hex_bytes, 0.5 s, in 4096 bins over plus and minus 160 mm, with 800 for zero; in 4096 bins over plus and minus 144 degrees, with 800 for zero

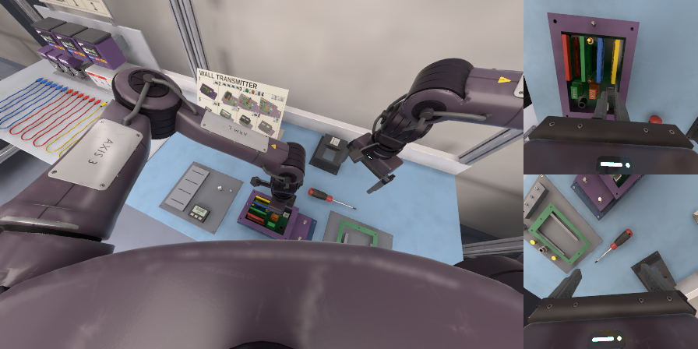R 287 460 263, 0 100 0, -50 0 87, 110. L 61 614 215, 0 100 1, 42 -1 91, 11. Base. Head 0 60. Camera 693, 0 87 49, 100 0 0

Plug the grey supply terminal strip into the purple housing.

80A7FD7FB8008008000008057F58F4802801800FFF800800800800800
